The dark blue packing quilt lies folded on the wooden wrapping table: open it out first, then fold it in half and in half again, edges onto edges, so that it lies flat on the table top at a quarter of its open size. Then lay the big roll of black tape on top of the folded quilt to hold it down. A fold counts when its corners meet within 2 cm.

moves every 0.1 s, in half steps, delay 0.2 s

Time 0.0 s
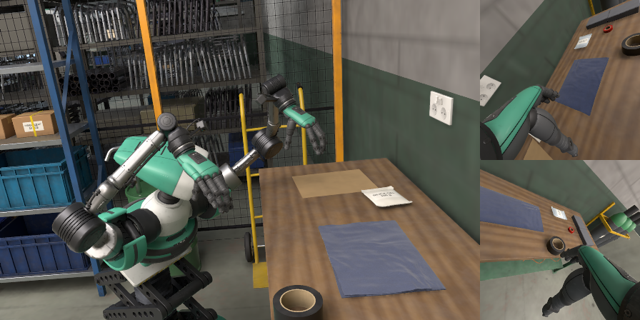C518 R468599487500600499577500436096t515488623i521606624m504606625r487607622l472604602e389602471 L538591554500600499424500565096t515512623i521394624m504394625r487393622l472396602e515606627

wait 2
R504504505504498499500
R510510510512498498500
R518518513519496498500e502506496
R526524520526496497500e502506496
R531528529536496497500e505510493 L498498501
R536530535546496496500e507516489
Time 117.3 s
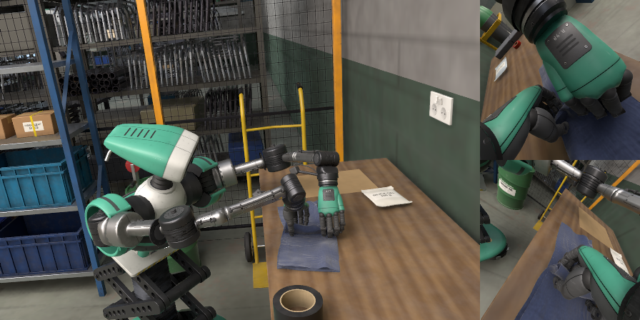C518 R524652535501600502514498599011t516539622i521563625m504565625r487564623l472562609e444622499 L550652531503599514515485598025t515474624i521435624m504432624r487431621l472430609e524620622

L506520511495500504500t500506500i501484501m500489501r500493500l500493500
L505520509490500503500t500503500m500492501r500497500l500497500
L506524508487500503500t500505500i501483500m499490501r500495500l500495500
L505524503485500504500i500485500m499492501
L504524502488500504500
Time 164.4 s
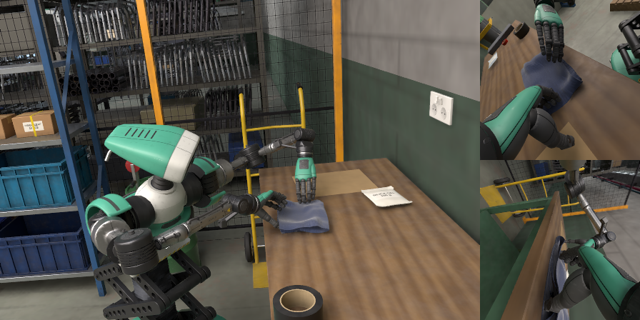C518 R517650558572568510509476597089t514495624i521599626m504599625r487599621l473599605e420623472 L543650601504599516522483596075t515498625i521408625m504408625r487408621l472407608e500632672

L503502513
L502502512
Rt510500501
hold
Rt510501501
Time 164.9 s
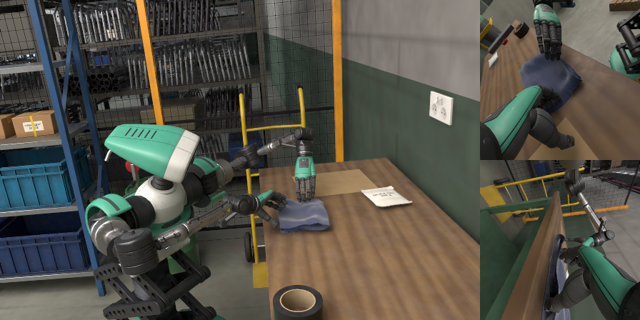C518 R517650558572568510509476597089t514495624i521599626m504599625r487599621l473599605e420623472 L543650604504599516522483596076t515498625i522408625m504408625r487408621l472407608e499632674

Li499501500m501501500
R502508499t510499500i500501500m500501500r501501500l500501499
R500504500501500502500
R498502501r500501500 Lm500501500
R493500501501500502500t508498499
R481498502t507498499
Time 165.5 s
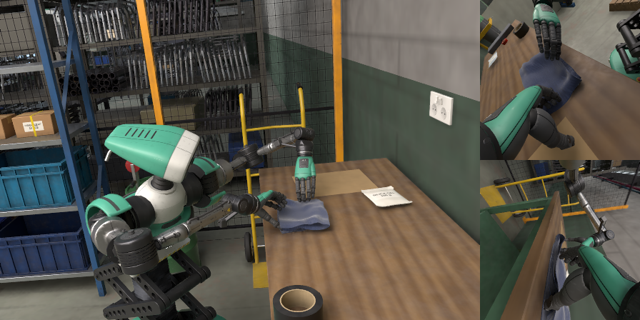C518 R517650558572568510509476597089t515496625i521600626m504599625r487600621l473599605e420622472 L543650604504599516522483596075t515498625i521408625m504408625r487408621l472407608e499632674

R464494506e477482490 Lm500501500
R455484498t504498500e466484484
R454474478502498499500t502499500e453492476
R466472458502496496500t495500501e451520470
R482470443502494490500t493500500e453544471
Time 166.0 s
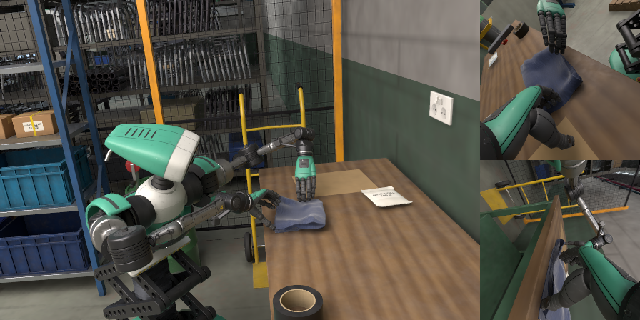C518 R510648558572569510509476597091t522494624i521600626m504600625r487600622l473600604e416619470 L543650604504599516522483596075t515498625i521409625m504408625r487408621l472407608e499632674

R500480433504492489500e463562476
R515486429504490489500e475564484
R525496432504492489500t499500500e487560493
R531502434502492490500e499554498 Li501499500m500499500
R540502435502494490500e505546503
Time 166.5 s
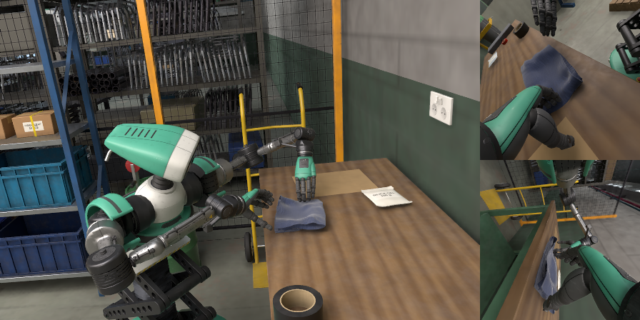C518 R507641543577562516501473596091t516494625i521600626m504600625r487600621l473600604e404631464 L543650604504599516522483596075t515498625i521409625m504409625r487408621l472407608e498632674

R542504438502494490500e513540507
R545504441501496492500
R547506444501496494500
R549506446501496494500 Lm499500501
R551506449501498494500
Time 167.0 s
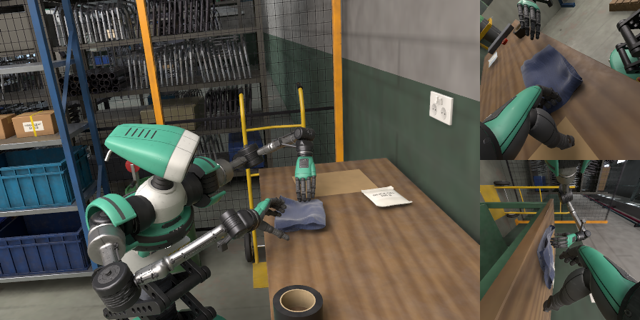C518 R517641526581555523493471595091t515494625i521600626m504600625r487600621l473600604e407643465 L543650604504599516522483596075t515498625i521408625m504408625r487408621l472407608e499632674

R549506453502498496500e535502518
R544506459500498497500 Li500499500
R531502472
R514502489 Lm500499500
hold
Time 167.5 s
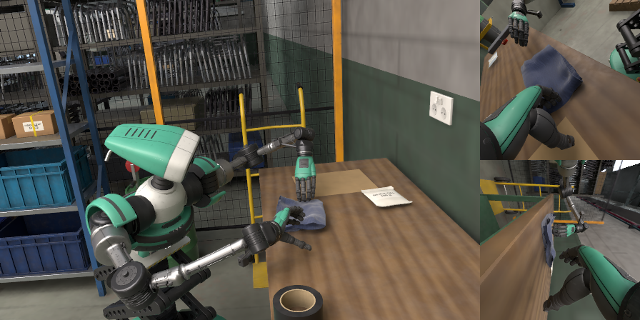C518 R530642512582551526489470595091t515494625i521600626m504600625r487600621l473600604e416646470 L543650604504599516522483596075t515498625i521408625m504409626r487408621l472407608e499632674

hold
R479494519501506502500 L500488500i500499500
R459488541503512503500 L502472499
R444486558504514505500e445486470 L500460497
R438488570505516506500e445472473 L499458493i500501500
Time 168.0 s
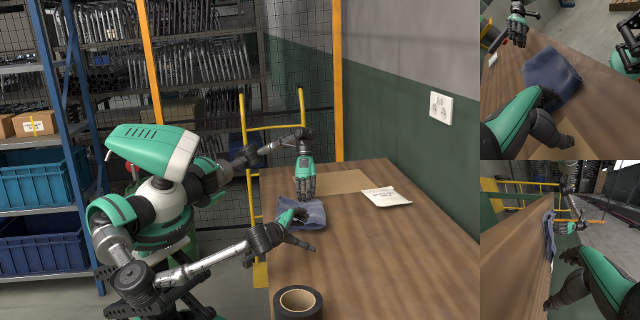C518 R531642512582551524491470595091t515494625i521600626m504600625r487600621l473600604e416646470 L543649604504599516522483596076t515498625i521408625m504408626r487408621l472407608e499632674

R442492578505516506500e454462478 L505460481
R447494584505514506500e466446484 L510462464501502502500
R454498586505516506500 L516470446
R461496585505516506500 L517478435
R470496571504512505500 L514488438
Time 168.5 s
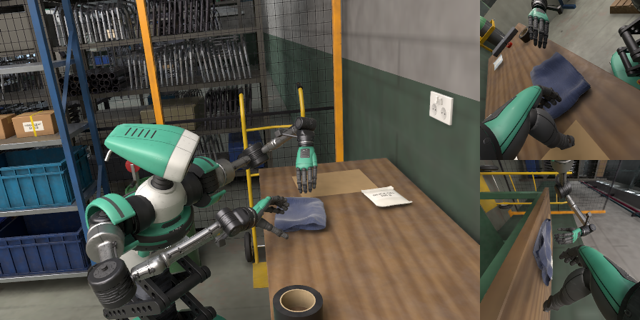C518 R515640531582555514506466594091t515494625i521600626m504600625r487600621l473600604e403637463 L544639600504599517523483596075t515498625i521408625m504408626r487408621l472407608e505630667

R480498552504508505500 L511496443
R484502544504506505500 L510500446
R485506545503508503500 L511504434
R489508550503510503500 L513506418
R496508549504510502500 L515512406e528486436
